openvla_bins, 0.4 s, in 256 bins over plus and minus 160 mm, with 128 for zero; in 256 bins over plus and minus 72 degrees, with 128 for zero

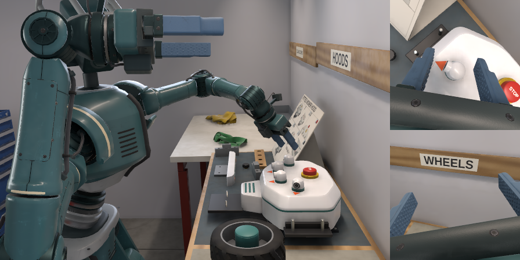R 17 -124 514, 100 -2 9, 9 -2 -100, 110. L 300 46 1214, 61 69 40, 46 10 -88, 54. Base. Camera 550, -7 -97 -24

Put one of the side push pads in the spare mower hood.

128 128 128 128 128 128 255 105 107 198 117 109 131 126 128 128 128
